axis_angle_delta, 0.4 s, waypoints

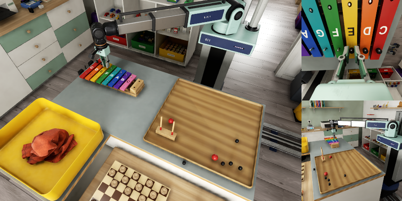R 620 -578 66, 0 0 -100, -3 -100 0, 14. Camera 1326 92 812, -58 -29 -76, -45 89 0

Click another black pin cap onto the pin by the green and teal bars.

position: 0.0 0.0 0.6; rotation: -0.87 -0.49 -0.07 0.1; gripper: 2.4
